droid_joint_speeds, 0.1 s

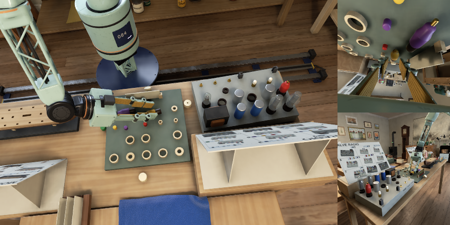R joints 44 50 110 62 63 21, 682 -253 63, 37 73 -57, -89 45 0, 44. Torso joints 11. Base. Camera 1109 -458 880, -39 27 -88, 68 73 -8

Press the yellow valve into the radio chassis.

[0.00, 0.07, -0.03, -0.02, 0.00, -0.05, 0.75, 0.000, 0.000, 0.000, 0.00]
